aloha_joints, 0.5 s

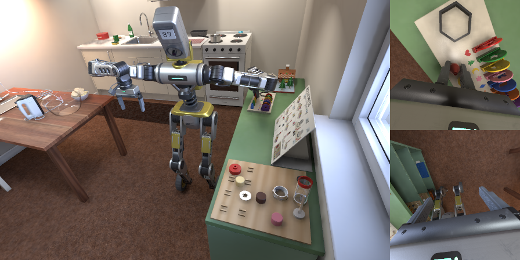R joints 116 44 -91 112 -66 98 -111, 373 -155 306, 0 0 -100, 0 -100 0, 110. L joints -45 70 -123 102 -59 -80 -77, -338 416 51, -18 19 -96, 72 70 0, 23. Torso joints 431. Base. Camera 1161 509 831, -75 -31 -59, -32 94 -10
[-0.785, 1.225, -2.154, 1.789, -1.032, -1.397, -1.339, 0.21, 2.028, 0.765, -1.597, 1.948, -1.154, 1.716, -1.932, 1.00, 0.431, 0.000, 0.000, 0.000]

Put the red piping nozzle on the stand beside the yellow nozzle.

[-0.766, 1.209, -2.137, 1.770, -1.010, -1.369, -1.355, 0.19, 2.028, 0.765, -1.597, 1.947, -1.154, 1.716, -1.932, 1.00, 0.431, 0.000, 0.000, 0.000]
